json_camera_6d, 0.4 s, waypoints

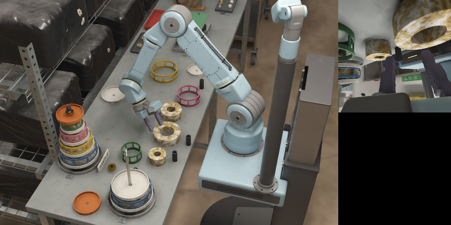R -69 62 1864, 41 88 24, 74 -47 48, 38. Base. Camera 1382, -3 -74 -68
{"arm": {"position": [-0.069, 0.062, 1.864], "rotation": [-0.538, 0.025, 0.843, 0.736, -0.473, 0.484], "gripper": 0.038}, "base": [0.000, 0.000, 0.000]}

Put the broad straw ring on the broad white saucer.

{"arm": {"position": [-0.055, 0.085, 1.866], "rotation": [-0.538, 0.024, 0.843, 0.736, -0.474, 0.484], "gripper": 0.038}, "base": [0.000, 0.000, 0.000]}
